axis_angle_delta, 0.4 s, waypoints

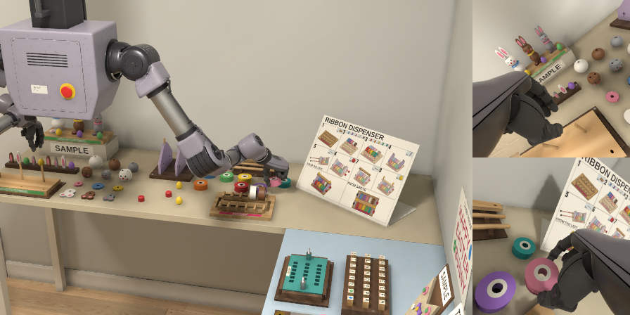R 432 -580 867, 18 0 -98, 60 -80 11, 30, tips 12 15 124, 23 76 125, 5 44 66, -12 41 58, -27 38 54. L 312 323 975, 0 0 -100, -100 0 0, 20, tips 15 -30 125, 22 -65 126, 5 -64 125, -11 -40 67, -27 -37 59. Base. Camera -1583 -865 1849, 90 19 -40, 21 -98 0

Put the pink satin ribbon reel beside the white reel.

right position: -1.4 2.2 2.5; rotation: -0.72 0.38 0.58 17.3; gripper: 1.5; thumb: 0.7 3.6 -1.0; index: -0.3 -3.4 -1.2; middle: 0.0 0.0 -0.3; ring: 0.0 0.1 -0.2; little: 0.0 0.1 -0.2
left position: 0.0 0.0 0.0; gripper: 2.0; thumb: 0.0 0.0 0.0; index: 0.0 0.1 0.0; middle: 0.0 0.0 0.0; ring: 0.0 -0.1 0.0; little: 0.0 0.0 0.0
base: 0.0 0.0 0.0
